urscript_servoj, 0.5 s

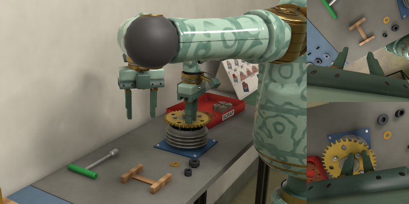R joints 70 8 -85 101 106 -118 -53, 358 34 952, 0 0 -100, -6 100 0, 21. L joints 105 71 -103 128 122 -103 43, 359 305 1051, 0 1 -100, -71 -70 0, 49. Torso joints 391. Base. Camera -196 1081 1402, 53 -79 -32, -83 -56 0
servoj([1.2255, 0.1330, -1.4836, 1.7574, 1.8519, -2.0552, -0.9232]) # right
rq_move(206) # right
servoj([1.8247, 1.2383, -1.8061, 2.2335, 2.1267, -1.7917, 0.7587]) # left
rq_move(141) # left
set_torso([0.391])
set_base([0.000, 0.000, 0.0000])

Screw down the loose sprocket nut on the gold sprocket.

servoj([1.1287, 0.1206, -1.3859, 1.7583, 1.8445, -2.1930, -1.9695]) # right
servoj([1.8224, 1.2384, -1.8066, 2.2324, 2.1240, -1.7895, 0.7568]) # left
set_base([0.000, 0.000, 0.0001])
